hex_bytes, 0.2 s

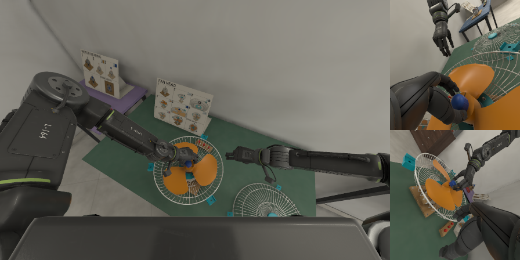R 191 576 241, -2 96 29, -96 -10 25, 64, tips 13 1 105, 19 77 106, 6 78 106, -8 34 56, -18 33 50. L -28 601 234, 7 100 0, -94 7 -33, 38, tips 12 -14 104, 20 -64 105, 6 -64 105, -8 -34 55, -18 -33 50. Base. Head 0 54. Camera 789, 0 81 58, 100 0 0

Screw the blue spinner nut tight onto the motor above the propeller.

8038057FE80080080034E8008008008008008008008008008008008008008008007FE8068037D77D334188C800800800800800800800800800800800800800800800800800800800800
